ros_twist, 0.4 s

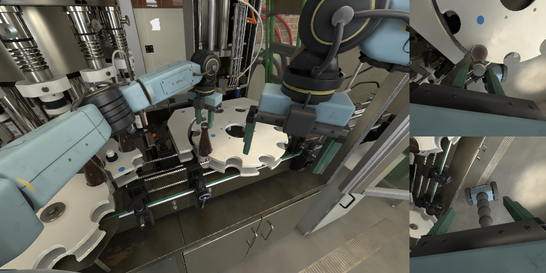R 356 -9 1281, 0 0 -100, 0 -100 0, 110. L 582 239 1154, 0 1 -100, -17 -99 -1, 40. Camera 101 34 1495, 73 31 -61, 39 -92 0

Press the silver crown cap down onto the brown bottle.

right_twist: {linear: {x: 0.000, y: 0.000, z: 0.000}, angular: {x: 0.00, y: 0.00, z: 0.00}}
right_gripper: {position: 0.110}
left_twist: {linear: {x: -0.002, y: -0.001, z: 0.017}, angular: {x: 0.00, y: 0.00, z: 0.00}}
left_gripper: {position: 0.077}
